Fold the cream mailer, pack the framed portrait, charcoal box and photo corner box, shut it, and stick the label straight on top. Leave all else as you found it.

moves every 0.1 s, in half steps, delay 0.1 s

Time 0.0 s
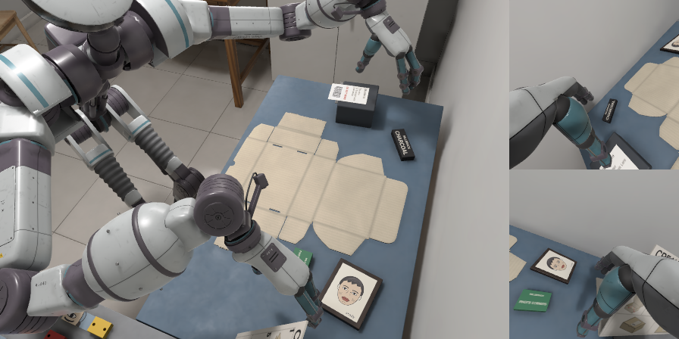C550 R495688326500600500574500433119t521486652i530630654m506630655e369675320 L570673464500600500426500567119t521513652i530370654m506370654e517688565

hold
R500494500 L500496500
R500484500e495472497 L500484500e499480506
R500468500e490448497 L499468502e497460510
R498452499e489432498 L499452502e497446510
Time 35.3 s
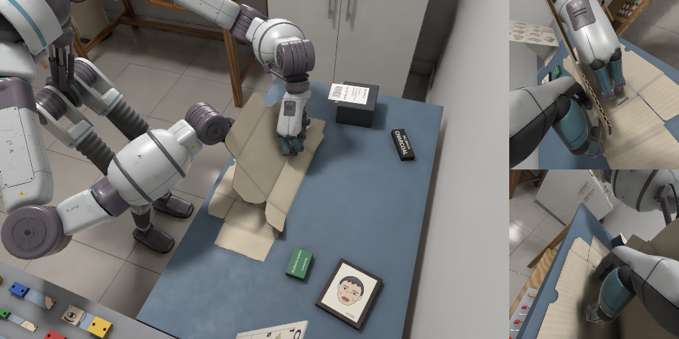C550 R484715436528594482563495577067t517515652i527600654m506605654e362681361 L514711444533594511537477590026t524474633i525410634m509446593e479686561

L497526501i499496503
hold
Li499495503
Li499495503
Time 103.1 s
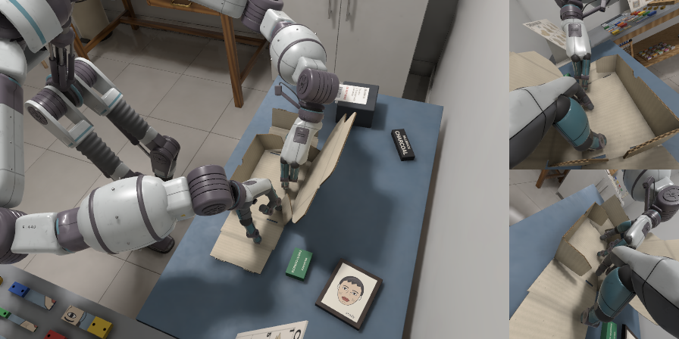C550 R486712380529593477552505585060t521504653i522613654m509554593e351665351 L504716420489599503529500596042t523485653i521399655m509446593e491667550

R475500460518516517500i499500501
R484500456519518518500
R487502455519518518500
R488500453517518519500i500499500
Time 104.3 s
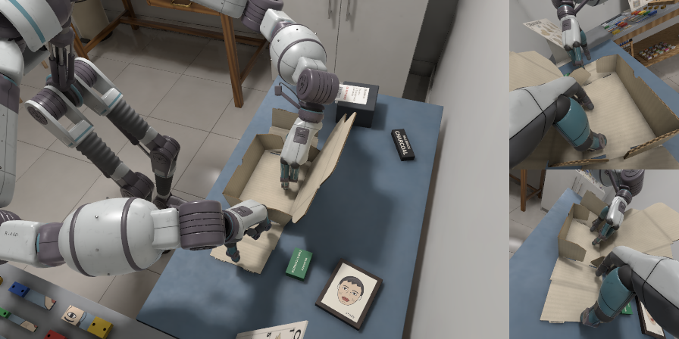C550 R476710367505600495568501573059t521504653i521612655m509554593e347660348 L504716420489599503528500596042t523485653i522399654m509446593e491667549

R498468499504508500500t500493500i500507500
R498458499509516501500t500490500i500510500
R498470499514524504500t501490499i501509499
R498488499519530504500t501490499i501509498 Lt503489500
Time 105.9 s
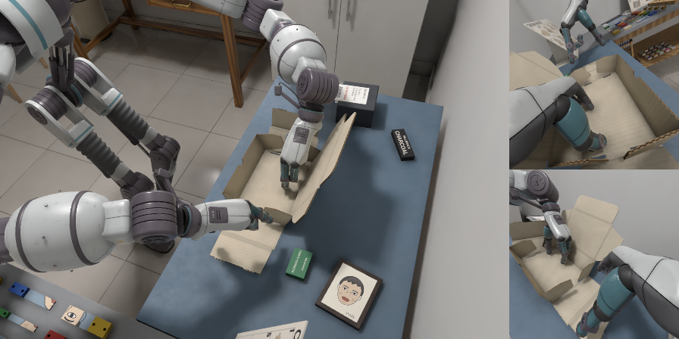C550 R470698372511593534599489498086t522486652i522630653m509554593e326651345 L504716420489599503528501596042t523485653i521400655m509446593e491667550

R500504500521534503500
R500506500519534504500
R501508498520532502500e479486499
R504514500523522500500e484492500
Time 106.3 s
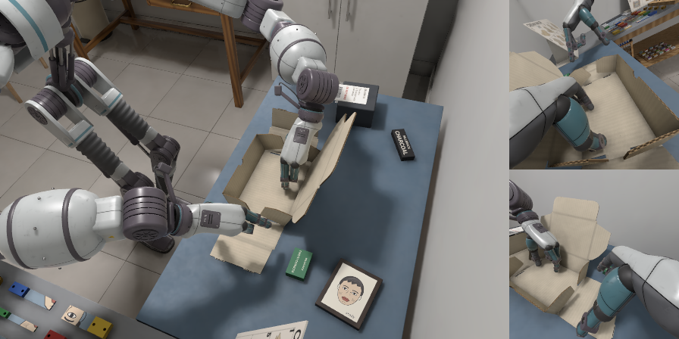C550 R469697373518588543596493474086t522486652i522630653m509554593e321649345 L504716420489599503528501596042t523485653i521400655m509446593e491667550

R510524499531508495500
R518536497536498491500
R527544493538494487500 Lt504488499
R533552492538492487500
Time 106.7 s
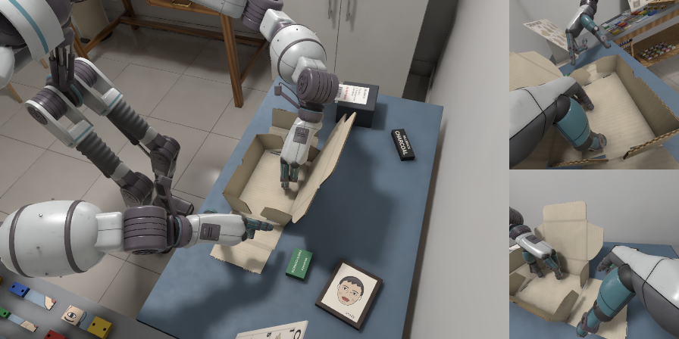C550 R471701374524576560595496468086t522486652i522630653m509554593e319650346 L504716420489599503528501596042t523485653i521399655m509446593e491668550

R536554491538492487500
R536556491538492487500
R535556493538494487500
R527546493529496490500 Li500504500
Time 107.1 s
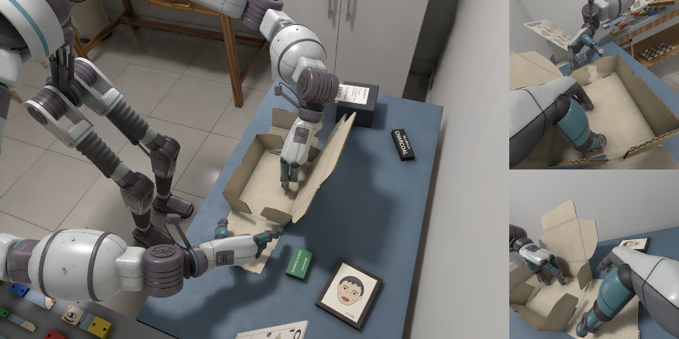C550 R477710373526556579596495472086t522486652i522630653m509554593e326669353 L504716420489599503529501596042t523485653i521399655m509446593e491668550

R516526496516498496500 Lt503487500
hold
hold
Li499504500
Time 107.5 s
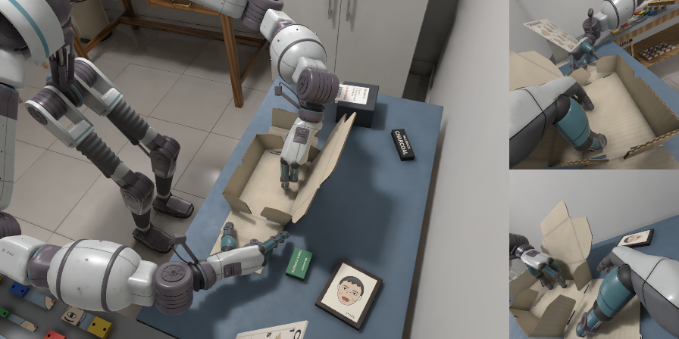C550 R479713373526546585596495473086t522486652i522630653m509554593e331679359 L504716420489599503528500596042t523485653i522399655m509446593e491667550

L499546502
R505508496500500500500
hold
R504506498
hold
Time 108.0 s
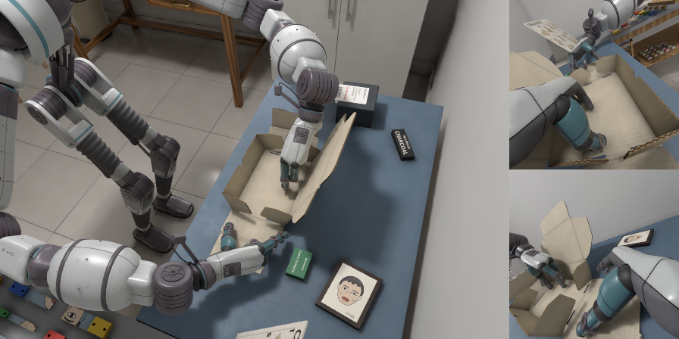C550 R479713373526547584596494473086t522486652i522630653m509554593e330679359 L504716420489599503528500596042t523485654i521399655m509446593e491667550

Rt500496499i501505498m500502506 Lt503487499
Rt498486494i503519491m498516528
Rt498479487i506524485m497557545
Rt501477482i507523483m498587533
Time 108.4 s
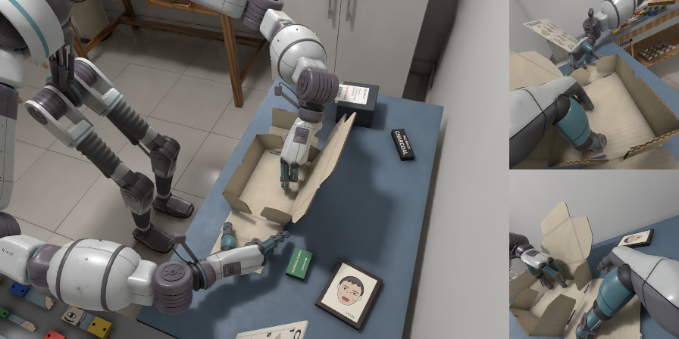C550 R479713373526547584596494473096t521480650i523634651m508558604e330679359 L504716420489599503528500596042t523485653i521399655m509446593e491667550

Rt504484486i505515486m500579509 Li499505500
Rt500492491i502508490
Rt499497496m500522492
hold
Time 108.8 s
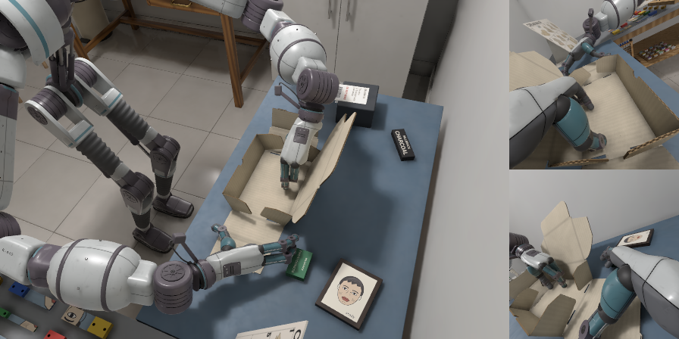C550 R479713373526547584596494473119t523457632i530659633m506650636e330679359 L504716420489599503528500596042t523485653i521399655m509446593e491667550

R505506499t500502501i500498503m500502501
R509508505t500506504i500494506m500494506
R510512511500500500500t500508508i500491509m500490509
R512514514t500510509i500489509m500490509
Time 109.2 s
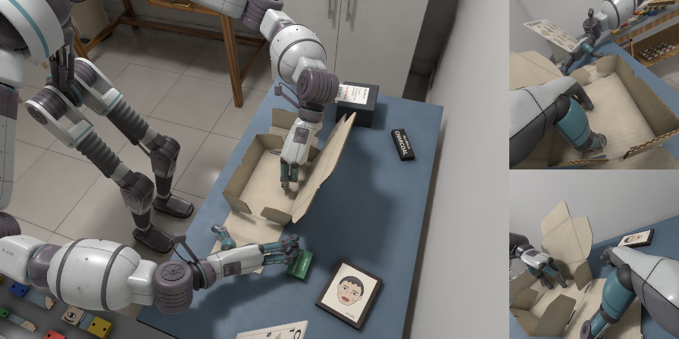C550 R480713374527547584596494473119t522458632i529657634m506657635e330679359 L504716420489599503529500596042t523485653i521399655m509446593e491667550

R511514516500500500500t500509508i500494505m500495505e503502502
R511512516501500498500t500502503i500495504m500496503e503502502
R512510514t500500501e502504504
R513510517t500500499 Li499506500
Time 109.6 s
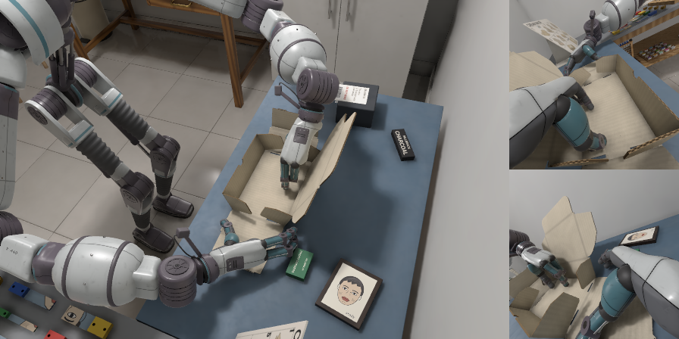C550 R481715378527546584596493473119t522469642i529647642m506647644e331680359 L504716420489599503529500596042t523485653i521399655m509446593e491667550

R515510523500502500500t500501500
R518510529
R519508535500502500500t500501501
R507506532500504500500t500501500
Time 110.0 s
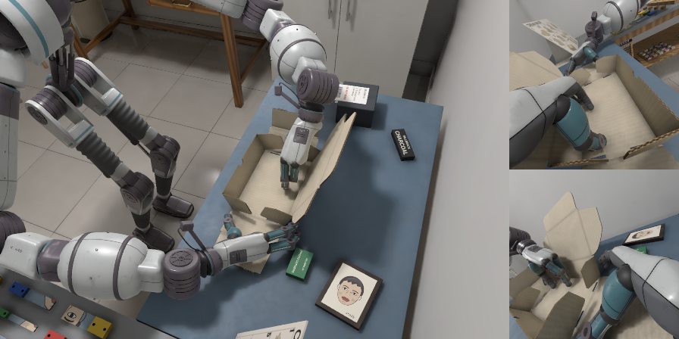C550 R483716383528546584596493472119t522469642i529645644m506646645e332682360 L504716420489599503529500596042t523485653i521399655m509446593e491667550

R492506525t500501500
R480506518 Lt504486499i500506500
R480506518500504500500i501499500
R488506516502508501500
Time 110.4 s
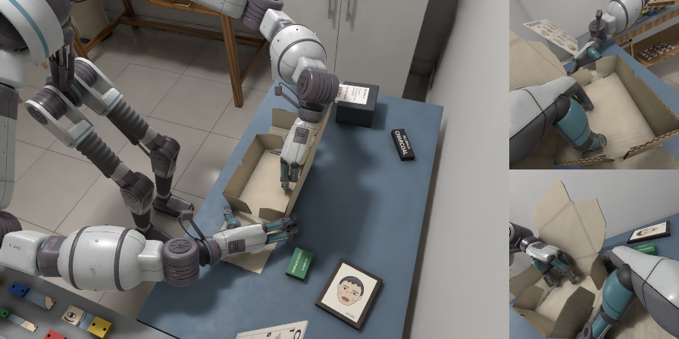C550 R482716388530546583595492471119t521470642i529647643m506646645e329681360 L504716420489599503529501596042t523485653i521400654m509446593e491667550

R496506514502512501500i502496502
R503506511500512500500i501494503
R506506510499512502500i501493504
R508500507503508506500e501468479
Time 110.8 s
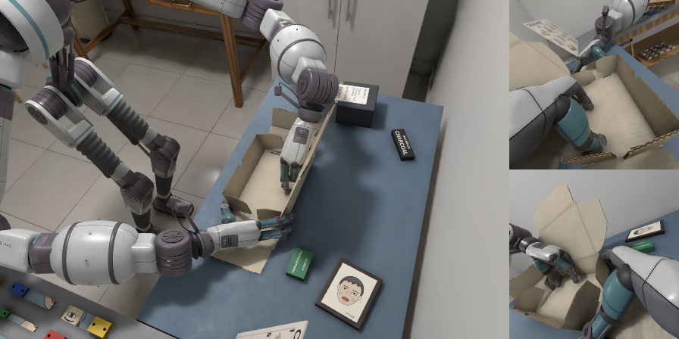C550 R480716391536546581593493463119t521470642i529650641m506646645e324679359 L504716420489599503528501596042t523485653i522400655m509446593e491667550

R508494502505504512500i501492505e509460473
R510490499507500516500t502502501i501491505e515462474
R510492499507498516500i502491504e518466478
R509496501503498511500e514478485
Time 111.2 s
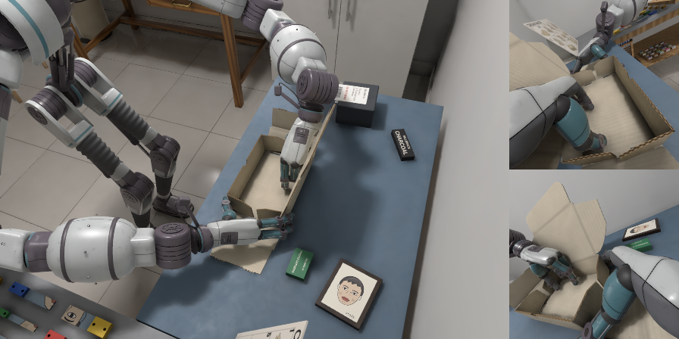C550 R481714391536546581591500459119t520469641i529647643m506646645e325673355 L504716420489599503528501596042t523485653i522400655m509446593e491667550

R507500500t502503501e507490492
Lt504485499
Rt502500500i501500500m500498501 Li499506501
Rt501499500i500502500m500495504
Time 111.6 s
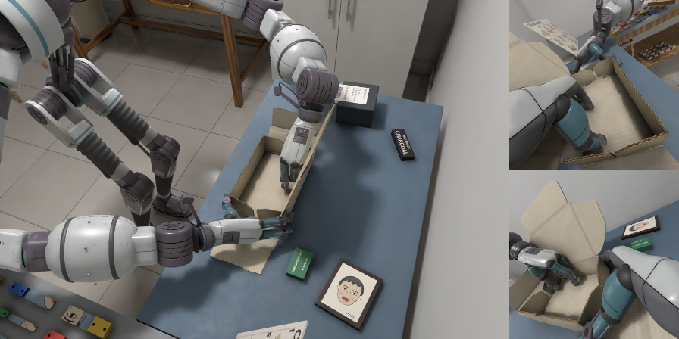C550 R481713391534547582591505459119t521471642i530643644m506646645e327670353 L504716420489599503528501596042t523485653i522400655m509446593e491668550

Ri500502499 Lt503486499i499505500
Rm499500500 Lt502489499
Rt500504502i501496502m500500499
Rt501508503i501493503m500498499 Lt501494500i499504500
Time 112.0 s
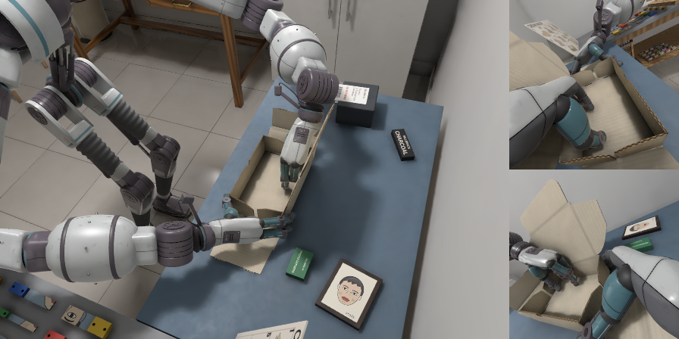C550 R482713392534547582591505460119t521470642i529647642m506644647e327670353 L503716420489599502528501596034t525478653i521401655m509446593e491668550

Rt501511504i501491504m500496500 Lt500497500i499503500
Rt501509504m500496501 Lt499499501
Lt499502501i499502500
Lt498504501
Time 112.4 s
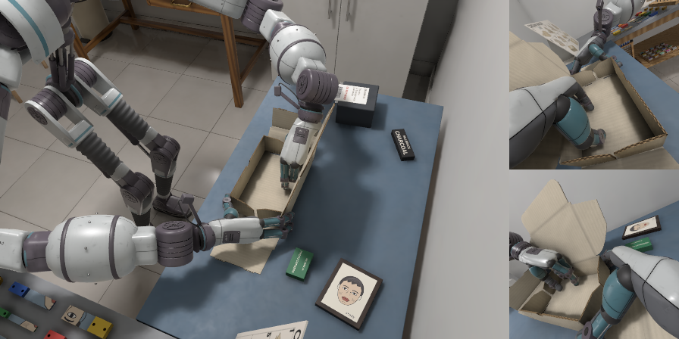C550 R481713392534547582591505460119t521473643i529644644m506643646e327670353 L503716420489599502528502596032t526476652i521401655m509446593e490668550

Rm500496501 Lt498505501i499501500
Lt497507501
Lt497508501
Lt496510501i499499500
Lt496511501i500499500
Lt495513501i500498500
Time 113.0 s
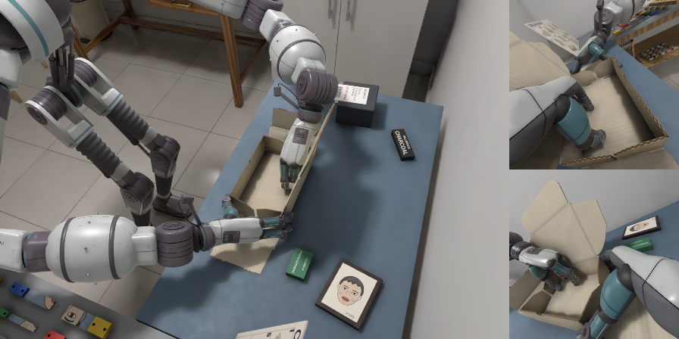C550 R481713392534547582591504460119t521474644i529643644m506643646e327670353 L503716420489599502528501596032t525477653i521402654m509446593e491668550

Lt495514501
Lt494516501i500497501
Lt494517501i500496501
Lt493518500i500495501
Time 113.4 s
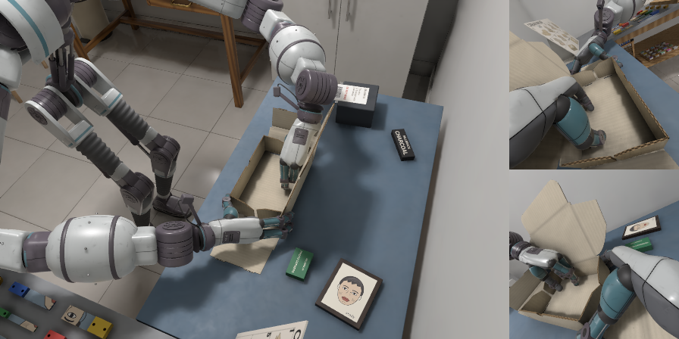C550 R481713392534546582591504460119t521474644i530643644m506643646e327670353 L503716419489599502527501596033t525478653i521403654m509446593e491668549

Rt501505502i500494503m500496501 Lt493519500i500494501
Lt493519500i500493501
Lt494517499i500492500
L502540508t497505500i499500500
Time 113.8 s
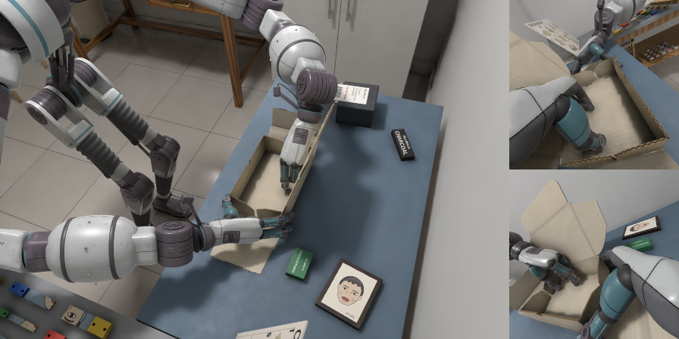C550 R481713392534546582591504460119t521474644i529643644m506643646e327670353 L503716419489599502527501596041t522485653i522403655m509446593e491668550

L498514508t499497500i500504500
L492480509501500503500t501490500
R504504500 L489446507t502495500i501507500m500500499
L487414506t502482498i503520497m500500497e517462510
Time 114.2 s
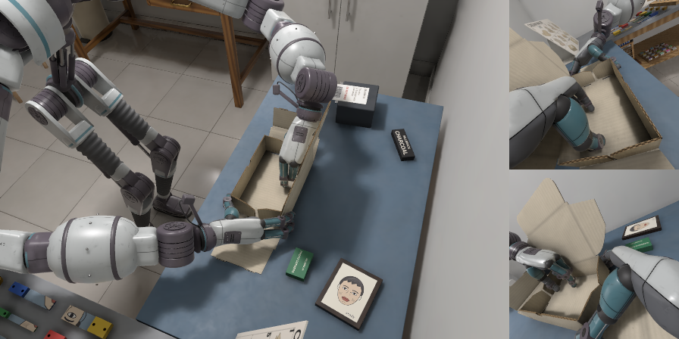C550 R482713391534546582591504460119t522474644i530643644m506642647e327670353 L502714421488599502527501596036t521482653i521405655m509446593e491668551

L484398507t502470494i504531492m500501496e519454507
Rt498505502 L484394511498500499500t500501500i499495500m500500501e520454514
L492408530492500498500t499508502i498485503
L502432555485498498500t499513503i497483504
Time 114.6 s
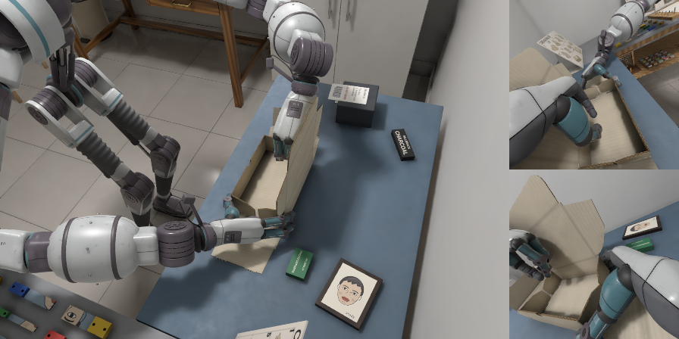C550 R482713392534547582592504460119t522474644i530643644m506642647e327670353 L499693422489599501527502596015t522468652i523419653m509446591e494660554

L517464582474498496500t499505501i499494501
L526490597466498494500t500503500
L532508607465496493500i500498500e455534650
L532510607465496493500
